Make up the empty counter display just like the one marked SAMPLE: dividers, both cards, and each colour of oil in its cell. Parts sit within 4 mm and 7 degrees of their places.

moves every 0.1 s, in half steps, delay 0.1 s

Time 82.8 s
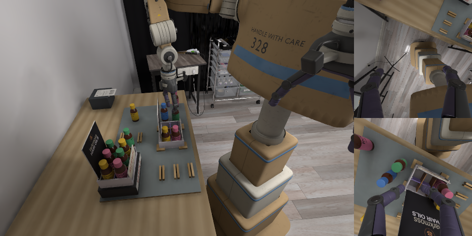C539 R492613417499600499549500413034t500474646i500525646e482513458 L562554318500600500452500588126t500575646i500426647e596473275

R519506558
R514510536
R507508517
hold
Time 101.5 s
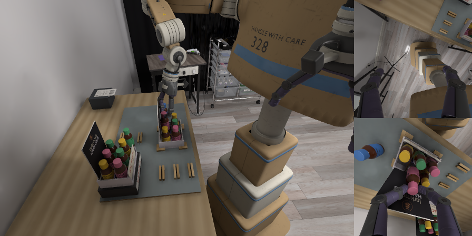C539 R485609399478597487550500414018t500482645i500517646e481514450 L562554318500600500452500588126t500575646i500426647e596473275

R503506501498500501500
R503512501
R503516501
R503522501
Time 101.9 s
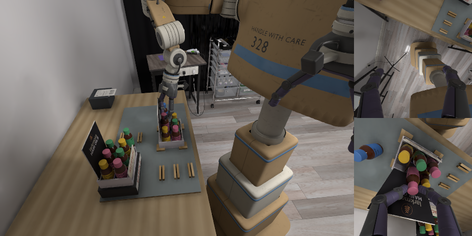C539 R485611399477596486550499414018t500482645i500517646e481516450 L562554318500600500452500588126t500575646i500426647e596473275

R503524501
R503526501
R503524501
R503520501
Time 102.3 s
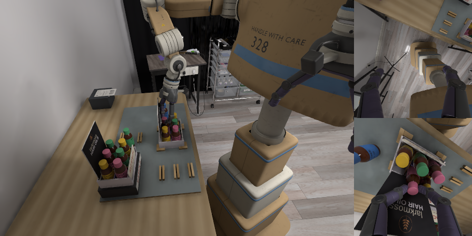C539 R485617399477596486550499413018t500482645i500517646e481520449 L562554318500600500452500588126t500575646i500426647e596473275

R503512501
R503504501
hold
hold
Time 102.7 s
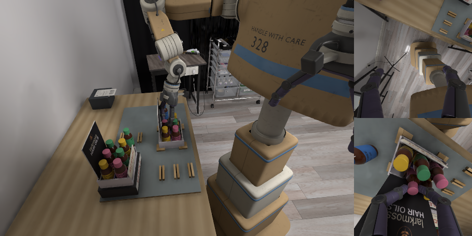C539 R485620399477596486550499414018t500482645i500517646e481523449 L562554318500600500452500588126t500575646i500426647e596473275

R503498501t500510497i500485495
Rt500503499i500495498
Rt500499500i500501500
R503494501t500497500i500503500
R503474501t500495500i500505500
R503448501t500493500i500507500
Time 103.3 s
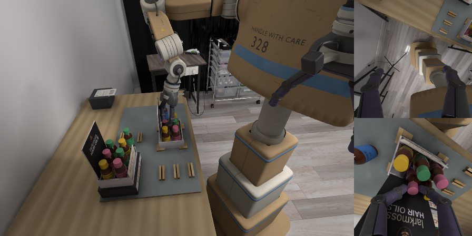C539 R485620399477596486550499414022t500480646i500519647e481523449 L562554318500600500452500588126t500575646i500426647e596473275

R503420501t500496500
R503404501i500503500
R503408501
R500424500
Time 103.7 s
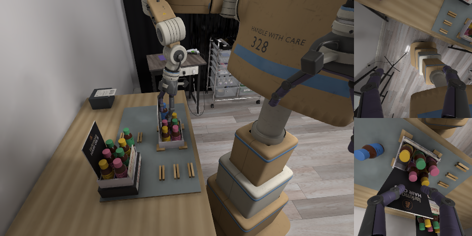C539 R485605399477596485550499414034t500474646i500525647e481513451 L562554318500600500452500588126t500575646i500426647e596473275

R486446496e509456504
R471462489e506470503
R445484481
R424502477
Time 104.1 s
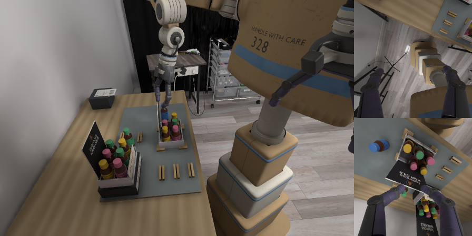C539 R482594398477596486550499414034t500474646i500525647e483504453 L562554318500600500452500588126t500575646i500426647e595473275

R413526476
R411544477
R414558482501500502500
R418564485
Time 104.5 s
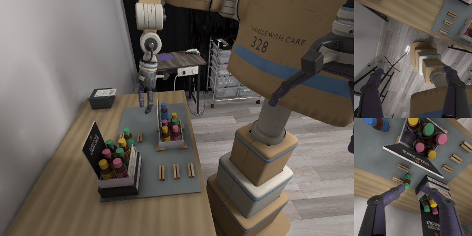C539 R465598393478597486550499413034t500474646i500525647e482509451 L561554318500600500452500588126t500575646i500426647e596473275

R425560485
R436550486
R456540488e503526461
R477532492
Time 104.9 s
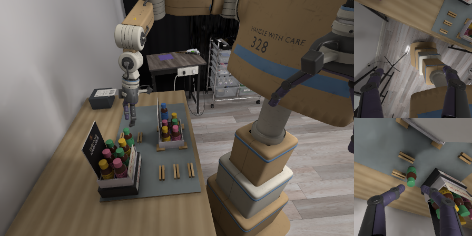C539 R448611389478597487550500413034t500474646i500525647e481518444 L562554318500600500452500588126t500575646i500426647e596473275

R492518498
hold
R503500501
R503498501
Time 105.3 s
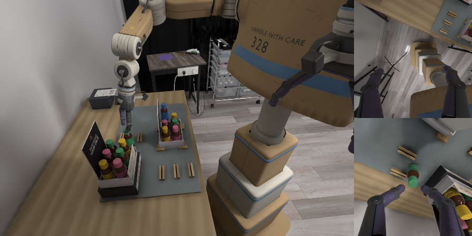C539 R445616388478597487550500414034t500474646i500525647e481520440 L562554318500600500452500588126t500575646i500426647e596473275

hold
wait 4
R504496502
hold
hold
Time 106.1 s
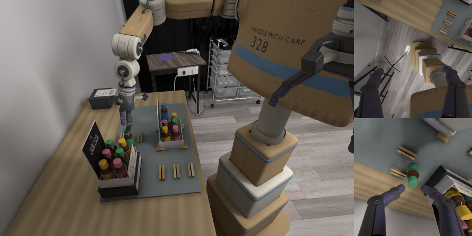C539 R445616388477596487550500414034t500474646i500525647e481520441 L562554318500600500452500588126t500575646i500426647e596473275

hold
R503510501t500505500i500494500
R501522502
R501524502t500505500i500494500
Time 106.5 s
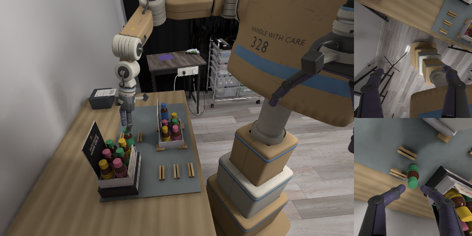C539 R445617388477597487550500413029t500477646i500523647e481521440 L562554318500600500452500588126t500575646i500426647e596473275

R503516501t500504500i500494500
R503508501500502500500t500504500i500494500
Rt500502500i500499499
R505500501500500500500t500504499i500492497
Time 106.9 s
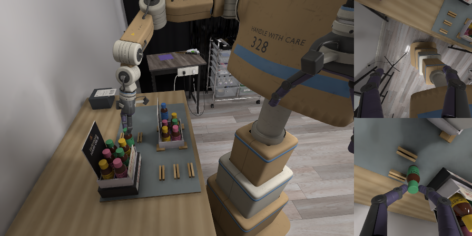C539 R445621388477597487549500413020t500481646i500518648e481524439 L562554318500600500452500588126t500575646i500426647e596473275

Rt500509497i500485494
R503496501t500513495i500480492
R503490501
R504472502t500513495i500480492
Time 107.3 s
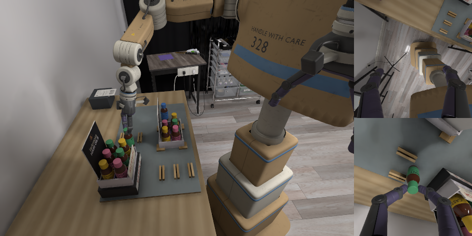C539 R445621389477597487550500413018t500482646i500516646e481524440 L562554318500600500452500588126t500575646i500426647e596473275

R507448505
R519422512i500481492
R532406519
R542398525
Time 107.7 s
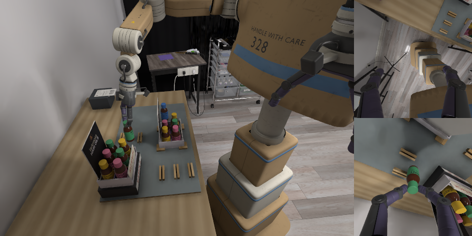C539 R447609390477596487550500413018t500482646i500516646e481518443 L562554318500600500452500588126t500575646i500426647e596473275

R547398526e509434536
R553402527
R557406527
R564406528e521440532
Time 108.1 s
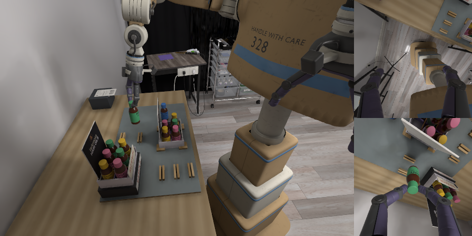C539 R457589395477596486550500413018t500482646i500516646e483505453 L562554318500600500452500588126t500575646i500426647e596473275

R567412528e529424527
R573422527e532426523
R579434529e530444524
R575460526e518474520
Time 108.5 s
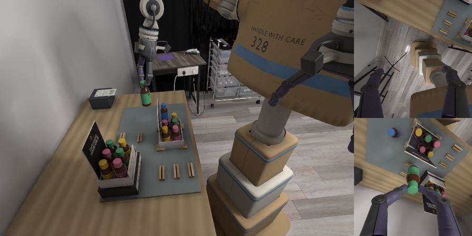C539 R471572401476596486550500413018t500482646i500516646e488491461 L562554318500600500452500588126t500575646i500426647e595473275

R568486523
R555516519
R542544517
R528574516
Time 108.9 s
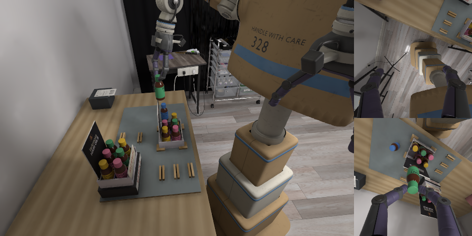C539 R483572406477596487550500413018t500482646i500516646e491488464 L562554318500600500452500588126t500575646i500426647e595473275

R515592514
R503602514
R494602513e477572492
R493594511
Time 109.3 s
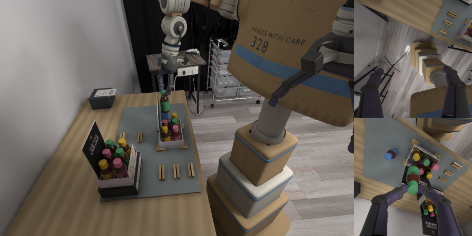C539 R485592409478597487550500413018t500482646i500516646e485499462 L561554318500600500452500588126t500575646i500426647e595473275

R495576507
R498554504
R501536502
R503518501
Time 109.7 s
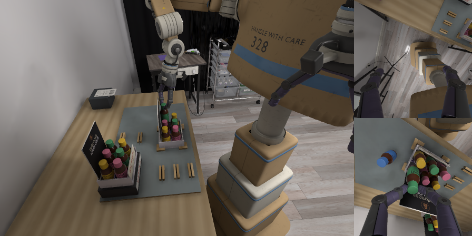C539 R484607410478597487550500413018t500482646i500516646e483511461 L562554318500600500452500588126t500575646i500426647e596473275

R502504499
R502498499
hold
hold
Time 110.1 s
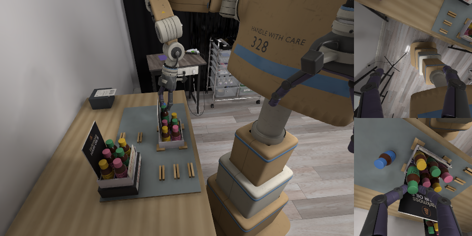C539 R484609410478597487550500413018t500482646i500516646e482513461 L562554318500600500452500588126t500575646i500426647e596473275

hold
R502500499
R502504499503500501500
R502510499
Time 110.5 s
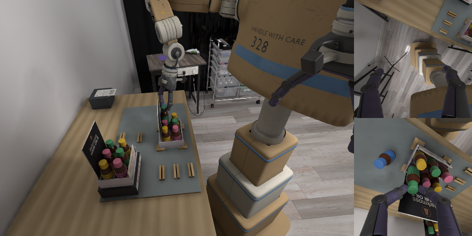C539 R484609410477597487550500413018t500482646i500516646e482514461 L562554318500600500452500588126t500575646i500426647e595473275

R502514499t500514494i500482493
R503520501
R503524501
R503526501
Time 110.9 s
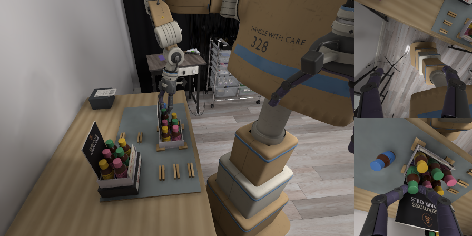C539 R484614410477597488550501413018t500482646i500517647e482516460 L562554318500600500452500588126t500575646i500426647e595473275

R503526501
R503520501
R503512501
hold
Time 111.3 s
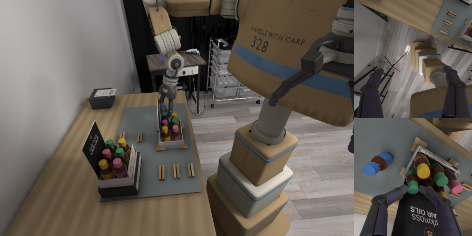C539 R483619410477597488550501413018t500482645i500517647e482520459 L562554318500600500452500588126t500575646i500426647e595473275

hold
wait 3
R502498499
hold
hold
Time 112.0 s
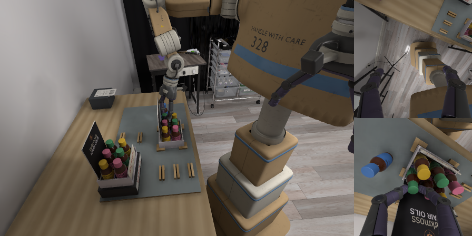C539 R484620410477597488550501413018t500482645i500517647e482521459 L562554318500600500452500588126t500575646i500426647e595473275

hold
Rt500507498i500490497
R502498499t500499500i500499500
Rt500498500i500502500
R503494501t500496500i500504500
R503474501t500494500i500508500e502480499
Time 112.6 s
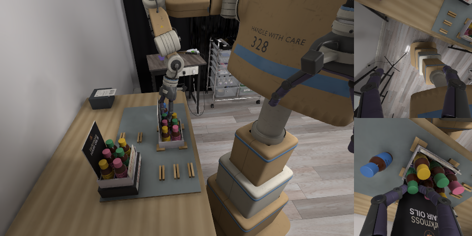C539 R483620409477597488550501413021t500480646i500518647e482521459 L562554318500600500452500588126t500575646i500426647e595473275

R505450501t500494500e501464502
R514438501e503452501
R526434501t500499500i500501499
R542436501
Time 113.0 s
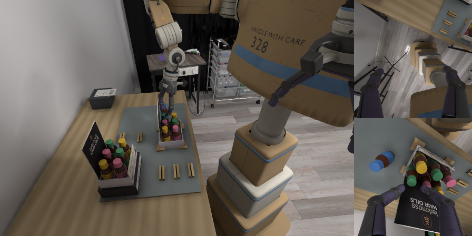C539 R484612410477597488550501413034t500474646i500525647e482515459 L562554318500600500452500588126t500575646i500426647e596473275

R553438504t500501500
R543450503
R530468496501498497500e511438471
R519474496e536380442
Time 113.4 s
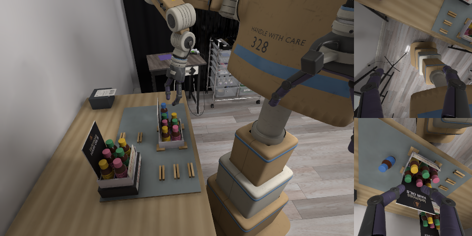C539 R493600410477597488550501413034t500474646i500525646e483505456 L562554318500600500452500588126t500575646i500426647e596473275

R506478503500500500500e543386446
R500486507501502502500
hold
R501498502
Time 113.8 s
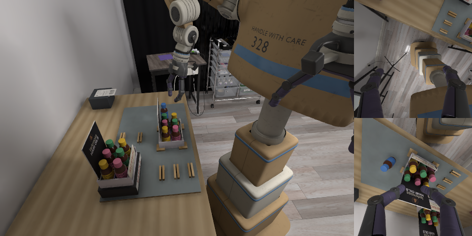C539 R495596410477597488550501413033t500475646i500525646e489487447 L562554317500600500452500588126t500575646i500426647e595473275

hold
hold
hold
hold
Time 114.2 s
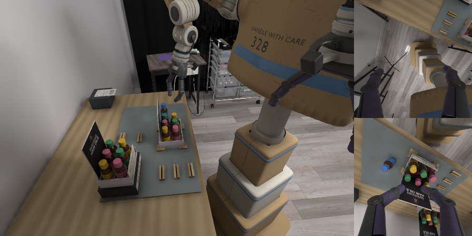C539 R495596411477597488550501413033t500475646i500525646e489487447 L561554318500600500452500588126t500575646i500426647e595473275

hold
hold
hold
hold
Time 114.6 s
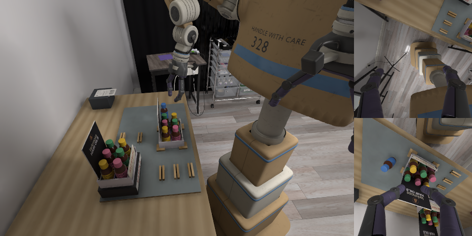C539 R495596410477597488550501413033t500475646i500525646e489487447 L562554318500600500452500588126t500575646i500426647e595473275

hold
hold
hold
hold
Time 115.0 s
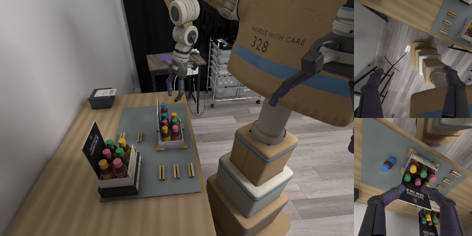C539 R495596410477597488550501413033t500475646i500525646e489487447 L562554318500600500452500588126t500575646i500426647e595473275

done
